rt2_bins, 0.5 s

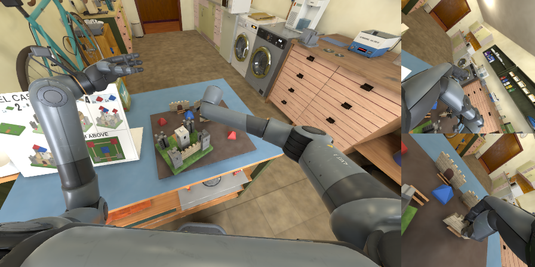R 694 -1 64, 8 -19 -98, 93 37 0, 6, tips 17 33 124, 24 55 125, 6 56 125, -13 40 67. L 548 240 394, 27 -96 3, -95 -26 15, 96, tips 17 13 122, 29 -106 123, 6 -107 125, -18 -107 121. Base. Head 3 52. Camera 126 5 590, 62 4 -78, 6 -100 0

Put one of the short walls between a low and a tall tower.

0 126 129 166 128 128 166 255 129 139 125 128 126 127 128 123 126 128 128 124 128 128 128 128 128 128 0 128 128 128 128 128 128 128 128 128 128 128 128 128 128 128 128 128
